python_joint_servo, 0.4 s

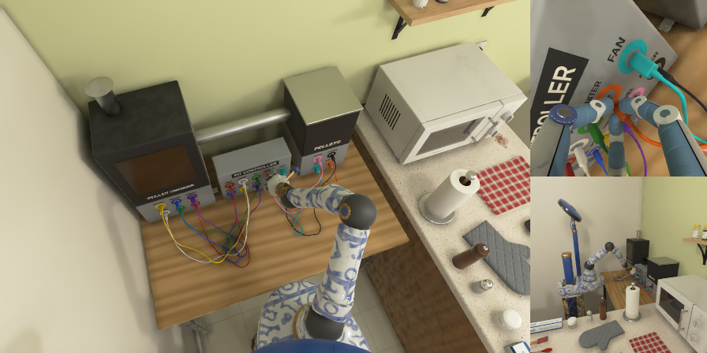R joints 42 43 42 117 -150 23 -54, 645 -48 125, 74 2 -68, -68 -1 -74, 10, tips 0 -15 147, 11 3 146, -12 3 146. Torso joints 588. Base. Camera 9 180 1335, 47 -15 -87, -32 -95 -1
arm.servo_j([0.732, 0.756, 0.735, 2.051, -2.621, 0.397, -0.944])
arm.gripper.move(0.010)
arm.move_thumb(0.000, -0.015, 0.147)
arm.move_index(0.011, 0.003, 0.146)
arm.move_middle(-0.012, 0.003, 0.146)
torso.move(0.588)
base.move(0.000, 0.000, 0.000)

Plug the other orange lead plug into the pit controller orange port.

arm.servo_j([0.766, 0.785, 0.768, 2.026, -2.614, 0.371, -0.993])
arm.gripper.move(0.000)
arm.move_index(-0.006, 0.001, 0.137)
arm.move_middle(0.004, 0.001, 0.138)
